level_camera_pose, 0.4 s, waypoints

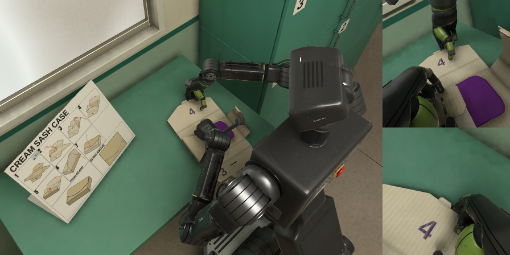R 16 1205 917, 10 91 -39, -62 37 70, 40, tips 15 9 116, 15 84 116, 6 44 74, -10 40 66, -21 39 60. L 79 1170 749, 19 96 21, 56 7 -83, 27, tips 15 -18 109, 16 -76 109, 6 -44 69, -10 -41 61, -22 -40 55. Base. Camera 2028, 0 83 56, 100 0 0
R504801479510591461438537570040t500500500i500500500m500500500r500500500l500500500 L520793437519596521556507417027t500500500i500500500m500500500r500500500l500500500 B500500500

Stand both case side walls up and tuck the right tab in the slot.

R504801479510591460438537570039i500500499 L519794438523596516556500417027t500499500i500501500m500500499
